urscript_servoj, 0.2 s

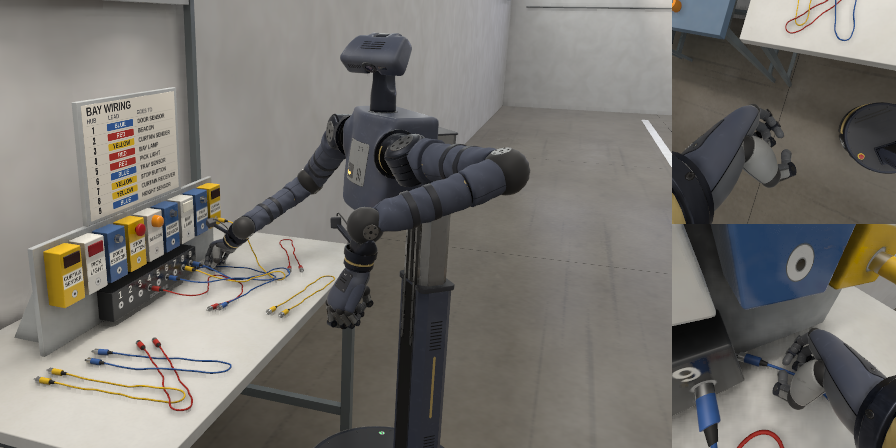R joints 4 52 -35 97 -1 -73 140, 469 -457 -4, 45 2 -89, 4 -100 0, 2, tips 18 34 106, 18 59 108, 6 44 74, -10 40 66, -22 39 60. L joints 58 104 -74 110 97 -65 17, 310 492 210, -50 -21 -84, -84 -12 53, 11, tips 17 -29 107, 18 -65 107, 7 -44 74, -10 -41 66, -21 -39 59. Torso joints 831. Base. Camera 797 1677 803, -33 -90 -29, -94 34 2
servoj([0.0668, 0.9147, -0.6046, 1.6976, -0.0107, -1.2801, 2.4360]) # right
rq_move(249) # right
set_thumb([0.018, 0.034, 0.106]) # right
set_index([0.018, 0.059, 0.108]) # right
set_middle([0.006, 0.044, 0.074]) # right
set_ring([-0.010, 0.040, 0.066]) # right
set_little([-0.022, 0.039, 0.060]) # right
servoj([1.0049, 1.8226, -1.2980, 1.9257, 1.6939, -1.1428, 0.3049]) # left
rq_move(227) # left
set_thumb([0.017, -0.029, 0.107]) # left
set_index([0.018, -0.065, 0.107]) # left
set_middle([0.007, -0.044, 0.074]) # left
set_ring([-0.010, -0.041, 0.066]) # left
set_little([-0.021, -0.039, 0.059]) # left
set_torso([0.831])
set_base([0.000, 0.000, 0.0000])

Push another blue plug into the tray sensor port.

servoj([0.0662, 0.9125, -0.6063, 1.6938, -0.0115, -1.2787, 2.4368]) # right
rq_move(254) # right
set_thumb([0.017, 0.036, 0.106]) # right
set_index([0.018, 0.054, 0.108]) # right
set_ring([-0.010, 0.040, 0.065]) # right
set_little([-0.021, 0.040, 0.060]) # right
servoj([1.0052, 1.8215, -1.2966, 1.9262, 1.6930, -1.1445, 0.3069]) # left
set_thumb([0.017, -0.029, 0.106]) # left
set_index([0.017, -0.065, 0.107]) # left
